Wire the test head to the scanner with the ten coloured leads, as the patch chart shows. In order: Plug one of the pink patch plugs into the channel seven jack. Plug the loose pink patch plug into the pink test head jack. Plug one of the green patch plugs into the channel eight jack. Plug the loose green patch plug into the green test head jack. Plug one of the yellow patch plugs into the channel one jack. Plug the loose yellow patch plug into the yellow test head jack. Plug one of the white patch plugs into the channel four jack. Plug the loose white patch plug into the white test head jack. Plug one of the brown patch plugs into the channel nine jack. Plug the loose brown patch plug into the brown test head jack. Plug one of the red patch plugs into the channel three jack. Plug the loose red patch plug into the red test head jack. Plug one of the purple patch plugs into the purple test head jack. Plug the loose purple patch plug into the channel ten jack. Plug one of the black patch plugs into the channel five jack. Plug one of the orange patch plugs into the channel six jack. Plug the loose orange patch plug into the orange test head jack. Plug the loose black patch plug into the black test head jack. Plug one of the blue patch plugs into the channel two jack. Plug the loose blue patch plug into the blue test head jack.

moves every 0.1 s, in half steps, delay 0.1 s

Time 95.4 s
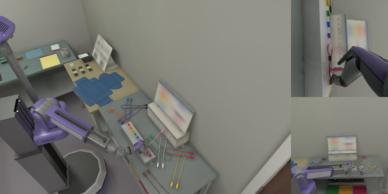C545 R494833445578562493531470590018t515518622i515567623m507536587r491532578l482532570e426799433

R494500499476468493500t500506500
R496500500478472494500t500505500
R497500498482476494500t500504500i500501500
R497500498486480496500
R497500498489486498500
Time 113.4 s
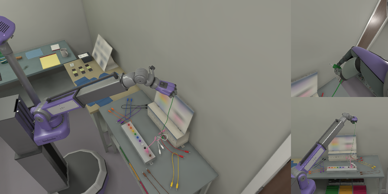C545 R534697454540588525586473457000t515539622i516559622m507533570r492529564l483531557e468674454

hold
hold
R497498498
hold
hold
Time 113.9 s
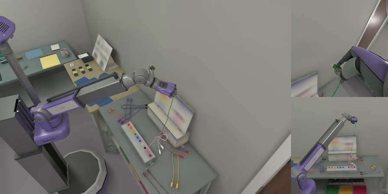C545 R534698454540588525586473457000t515539622i516559622m507533570r492529564l483531557e467674454

hold
hold
R497494494499500497500
R497488485499500495500
R499480469499500490500
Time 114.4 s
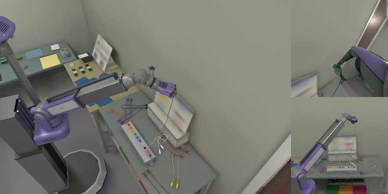C545 R534697453541588525586472457000t515539622i516559622m507533570r492529564l483531557e467674453

R502472457498500487500
R502468448498500483500
R502466445498500483500
R502466445497500482500
R502464445497500482500
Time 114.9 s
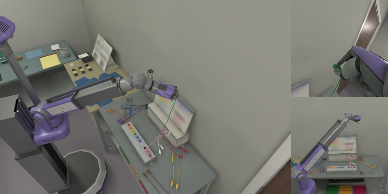C545 R536691443550583524582463457000t516539622i516559622m507533570r492529564l483531557e465673445

R501466447497500482500
R501468450498500483500
R500476463499500486500
R500484477t503527486
R499492490
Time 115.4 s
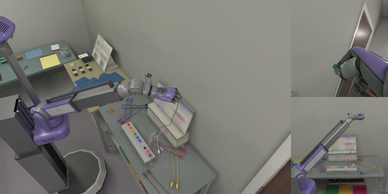C545 R537683430562575522576450458000t516539622i516559622m507533570r492529564l483531557e463673434

R497496498499502497500
Rt501520491i503480493m500500499r500500498l501500500
Rt500512495i502488496
hold
hold
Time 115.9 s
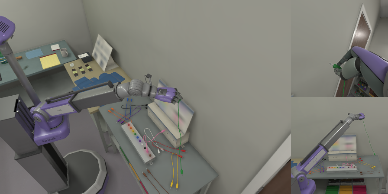C545 R537683429563575522575449458000t516539622i516560622m507533570r492529564l483531556e463673434

hold
hold
hold
hold
hold
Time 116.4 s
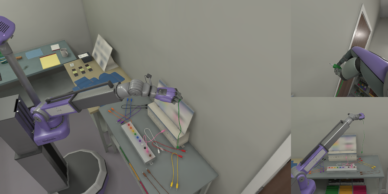C545 R537683429563575522575449458000t516539622i516560622m507533570r492529564l483531556e463673434

hold
hold
hold
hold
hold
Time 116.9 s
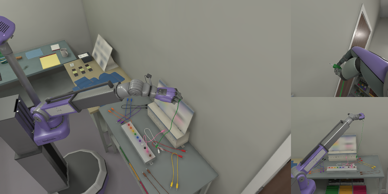C545 R537683429563575522575449458000t516539622i516560622m507533570r492529564l483531556e463673434

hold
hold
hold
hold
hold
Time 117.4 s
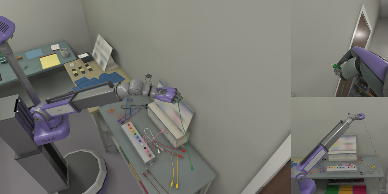C545 R537683429563575522575449458000t516539622i516560622m507533570r492529564l483531556e463673434

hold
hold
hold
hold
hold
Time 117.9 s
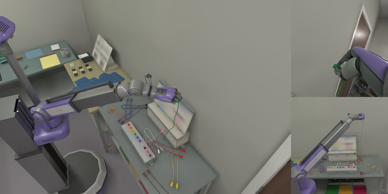C545 R537683429563575522575449458000t516539622i516560622m507533570r492529564l483531556e463673434

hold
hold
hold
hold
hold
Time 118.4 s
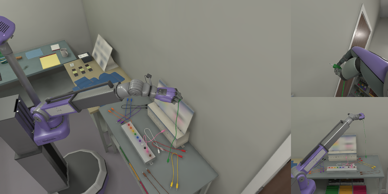C545 R537683429563575522575449458000t516539622i516560622m507533570r492529564l483531556e463673434

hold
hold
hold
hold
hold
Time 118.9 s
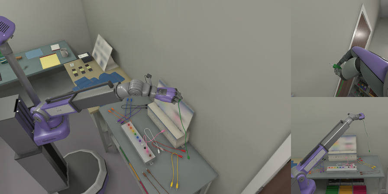C545 R537683429563575522575449458000t516539622i516560622m507533570r492529564l483531556e463673434

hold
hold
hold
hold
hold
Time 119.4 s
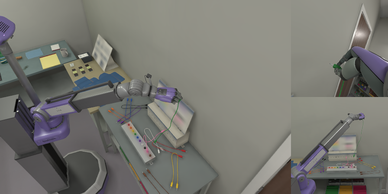C545 R537683429563575522575449458000t516539622i516560622m507533570r492529564l483531556e463673434

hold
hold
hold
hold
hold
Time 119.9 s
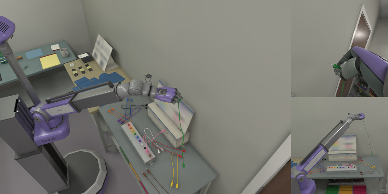C545 R537683429563575522575449458000t516539622i516560622m507533570r492529564l483531556e463673434

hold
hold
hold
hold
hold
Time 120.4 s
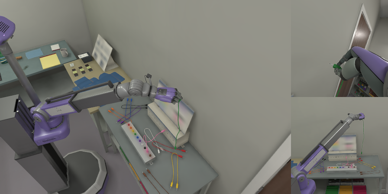C545 R537683429563575522575449458000t516539622i516560622m507533570r492529564l483531556e463673434

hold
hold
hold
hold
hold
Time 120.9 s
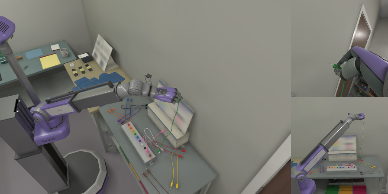C545 R537683429563575522575449458000t516539622i516560622m507533570r492529564l483531556e463673434

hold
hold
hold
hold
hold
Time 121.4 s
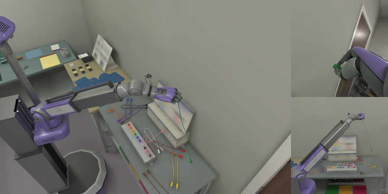C545 R537683429563575522575449458000t516539622i516560622m507533570r492529564l483531556e463673434

Rt501511496i502486496
hold
hold
hold
hold
